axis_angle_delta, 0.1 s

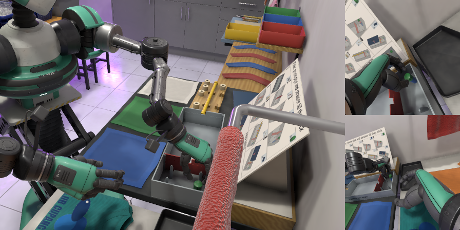R 567 -97 181, -11 78 -62, 99 14 0, 50, tips 15 14 125, 24 79 126, 6 79 125, -10 40 66, -21 39 60. L 692 106 92, 11 5 -99, -90 -42 -12, 27, tips 15 -25 125, 24 -68 126, 6 -67 125, -10 -40 60, -22 -40 54. Base. Camera 969 -353 664, -53 63 -57, 75 66 4

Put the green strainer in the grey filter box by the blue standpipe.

right position: 0.0 0.0 0.0; thumb: 0.0 0.0 0.0; index: -0.1 0.0 0.0; middle: 0.0 0.0 0.0; ring: 0.0 0.0 0.0; little: 0.0 0.0 0.0
left position: 0.0 0.0 0.1; rotation: -0.35 0.94 -0.03 0.4; gripper: 2.7; thumb: 0.0 -0.1 0.0; index: 0.0 0.0 0.0; middle: 0.0 0.0 0.0; ring: 0.0 0.0 0.3; little: 0.1 0.1 0.4
base: 0.0 0.0 0.0
